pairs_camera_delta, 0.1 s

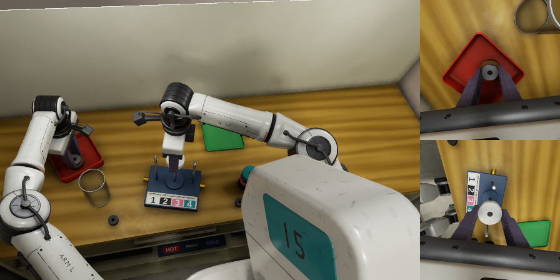R -96 53 926, -10 52 85, 8 -84 53, 50. L -422 57 1040, -11 52 84, -10 84 -53, 36. Camera 990, 11 -52 -85

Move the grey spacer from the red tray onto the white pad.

R: position x=+0 y=+1 z=+2 rotation rx=+0.0 ry=+0.0 rz=+0.1 grip=-2 | L: position x=+0 y=+0 z=+0 grip=-2
